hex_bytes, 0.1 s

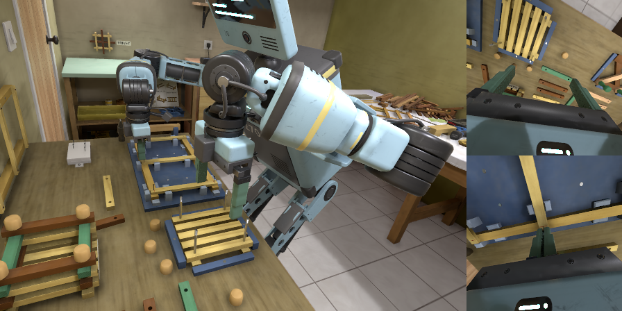R -245 442 809, 2 100 4, 41 3 -91, 2. L 3 295 429, 0 100 0, 56 0 -83, 110. Base. Camera 505, 5 45 89, 99 -11 0

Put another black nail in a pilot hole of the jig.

7FE802823800800800FFF800800800800800800000800800800
